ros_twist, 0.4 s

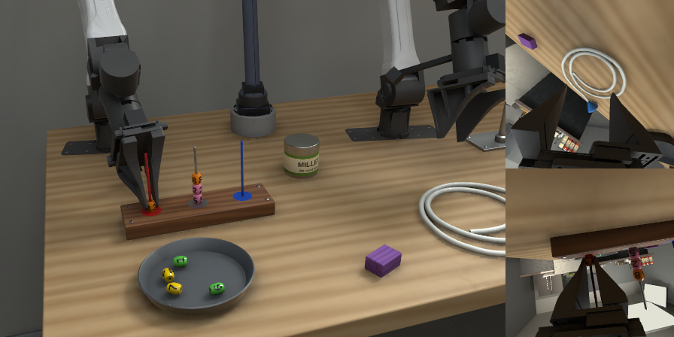R 373 -201 840, 76 31 -57, -38 93 0, 15. L 323 300 910, 54 -1 -84, -56 74 -37, 75. Camera 1150 -116 1277, -89 9 -45, 10 99 -1

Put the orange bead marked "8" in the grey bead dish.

right_twist: {linear: {x: -0.002, y: -0.001, z: -0.002}, angular: {x: 0.00, y: 0.00, z: 0.00}}
right_gripper: {position: 0.034}
left_twist: {linear: {x: 0.000, y: 0.000, z: 0.000}, angular: {x: 0.00, y: 0.00, z: 0.00}}
left_gripper: {position: 0.075}
